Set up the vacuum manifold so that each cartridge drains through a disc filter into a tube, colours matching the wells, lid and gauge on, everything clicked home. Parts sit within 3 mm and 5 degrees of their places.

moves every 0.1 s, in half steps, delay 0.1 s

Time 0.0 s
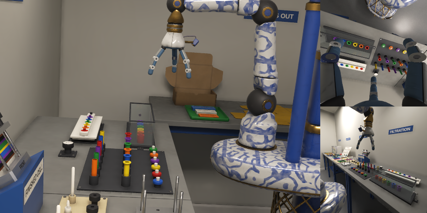C512 R515549657499600500483500401142t500418647i571541647m429541647e596488659

hold
B503502504
B511506514
B522511527
B531516539
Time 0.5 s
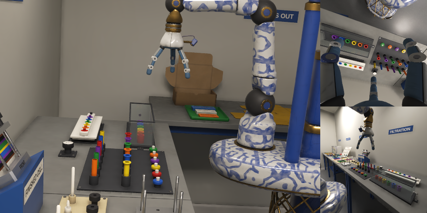C512 R510549651499600499487499401142t500418647i571541647m429541647e591488657

B535519545
B536520547
B534518544
B529515537
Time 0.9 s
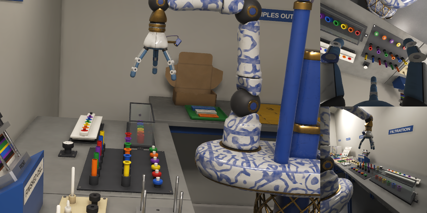C512 R496549631499600500500500400142t500418647i571541647m429541647e575488647

B520510525
B509505512
hold
hold
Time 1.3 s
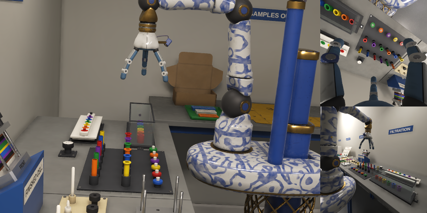C512 R491549623500600500505500400142t500418647i571541647m429541647e570488643

hold
hold
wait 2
R500492500e500492500
R500478500e500478500
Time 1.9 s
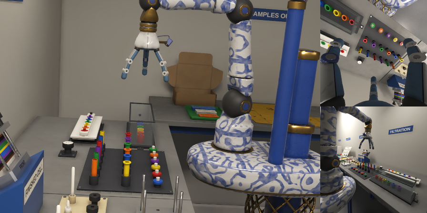C512 R491549623500600500505500400142t500418647i571541647m429541647e570488643

R500464500e500464500
R500452500e500458500
R500446500e500458500
R500452500e500458500
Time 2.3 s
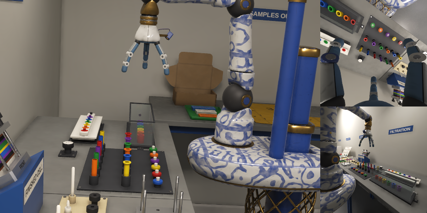C512 R491540623499600499505500400142t500418647i571541647m429541647e570480643

R500458500e500458500
R500460500e500458500
R500458500e500458500
R500458500e500458500
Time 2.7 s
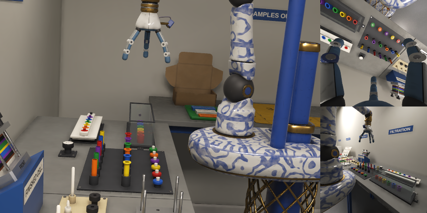C512 R491530623499600499505500400142t500418647i571541647m429541647e570471643

R500464500e500458500
R500476500e500462500
hold
hold
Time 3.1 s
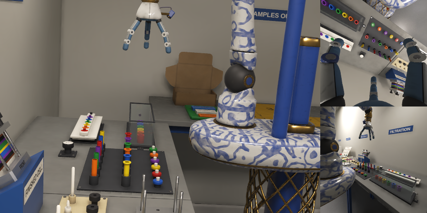C512 R491524623500600500505500400142t500418647i571541647m429541647e570463643

hold
hold
hold
R492512494t500504500i497498500m503498500
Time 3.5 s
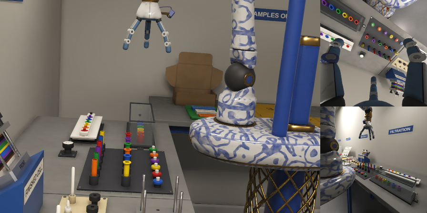C512 R491524623500600500505500400142t500418647i571541647m429541647e570464643

R483528489t500509500i492495500m508495500
R476538485t500512500i490494500m510494500
R472542484t500510500i491495500m509495500
R471544481t500507500i491495500m509495500
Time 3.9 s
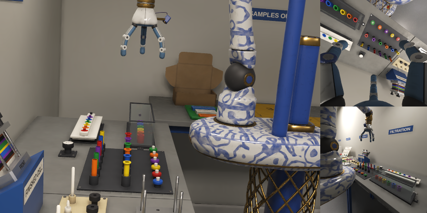C512 R487531620500600500505500400123t500430647i560535647m440535647e565464641

R471546481t500506500i491495500m509495500
R473546482500500500500t500505500i491495500m509495500
R472544484t500506500i491495500m509495500
R471544481t500507500i491495500m509495500
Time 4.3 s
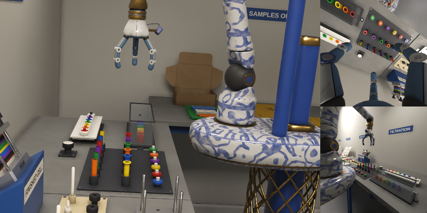C512 R480541616500600500505500400103t500437647i550529647m450529647e557466636

R471544481t500508500i491495500m510495500
R471544481t500508500i490494500m510494500
R470544483t500508500i490494500m510494500
R473544482t500508500i490494500m510494500
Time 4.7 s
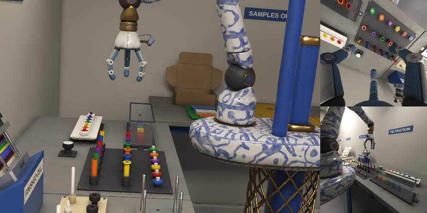C512 R473552612500600500505500400076t500449647i537522647m463522647e549469632

R473544482t500508500i489494500m511494500
R471546481t500510500i489494500m511494500
R470546483t500512500i490494500m507496500
R473546482t500512499i495497499m505497499
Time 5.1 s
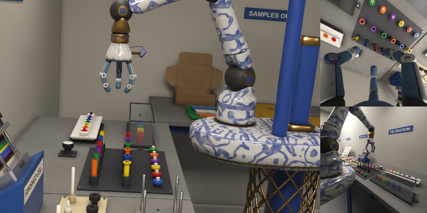C512 R467562607500600500505500400050t500461647i526515647m474515647e542473628

R475546483t500513499i497498499m504498499
R475546483t500505498i492496497m508495497
R474546485t500517494i476486488m525485488
R478548486t500503501i500500501m500500501
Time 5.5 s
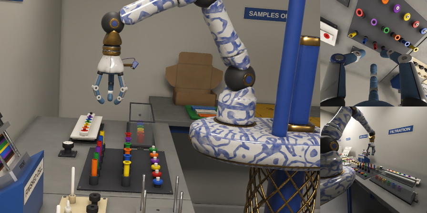C512 R462571604500600500505500400028t500472645i516510644m483510644e534478624

R478550486i507504503
R479550487
R481552488t500499501
R485552489
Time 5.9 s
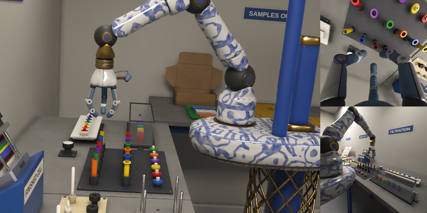C512 R457584601500600500505500400037t500473647i523513646m478513647e527484621

R488552493
R493548495
R498542499
R500526500
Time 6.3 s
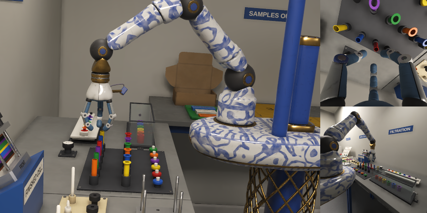C512 R456593600500600500505500400037t500473647i523513646m477513647e522489620

R500512500
R500504500
R502502501
hold
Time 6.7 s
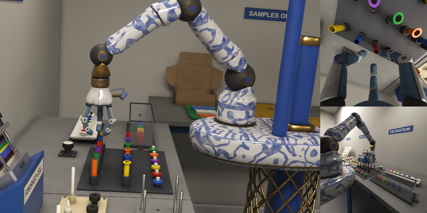C512 R456595600500600500505500400037t500473647i523513646m477513647e522489619

R500500500
hold
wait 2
R505510493t500503499i498498499m503498499
R509522489t500511496i488493495m513493494
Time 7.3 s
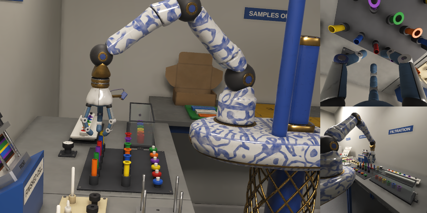C512 R456595600500600500505500400037t500473647i523513646m477513647e522489619

R508532492t500503499i497498499m504498499
R505536498t500509497i488494496m512493495
R502528501t500495502i505503503m494503503
R500514500
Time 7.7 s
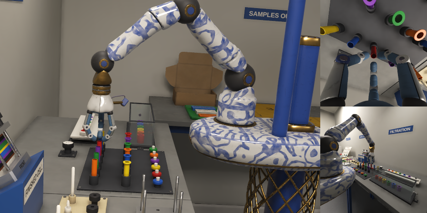C512 R457602598500600500505500400018t500482644i514508644m487508643e520492618

R500504500
hold
R500500500
hold
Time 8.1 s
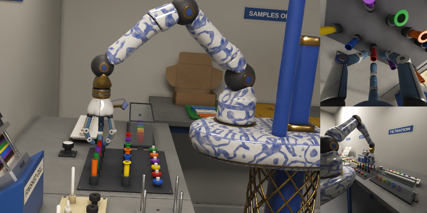C512 R457603598500600500505500400033t500475646i521512647m479512647e519492618

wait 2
Rt500505500i495497500m505497500
R502500501t500511500i490494500m510494500
R502502501t500507500i494497500m505497500
Rt500504498i494496497m506497497
R500500500t500502500i498499500m502499500
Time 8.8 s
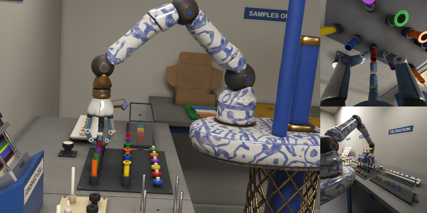C512 R457603598500600500505500400017t500484647i514508647m486508647e519492618

Rt500502500i497498499m503498499
Rt500507498i492495497m508495497
Rt500511495i486492492m514492492
Rt500512494i485492491m515492491
